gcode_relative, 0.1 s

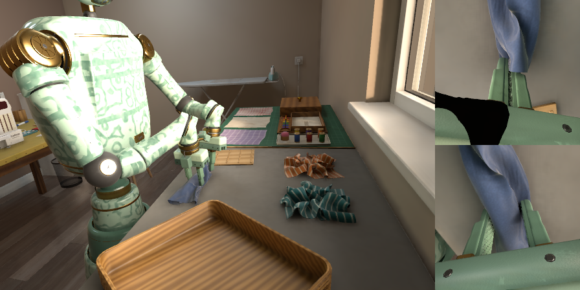R 321 35 20, 2 11 -99, 98 -18 0, 33. L 342 140 28, -7 -19 -98, -95 31 1, 2. Base. Camera 670 -792 454, -28 90 -33, 96 27 -8

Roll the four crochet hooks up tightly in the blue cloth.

T2 G91 G1 X0.0 Y0.0 Z0.0 A0.0 B0.0 C0.0 S11.5
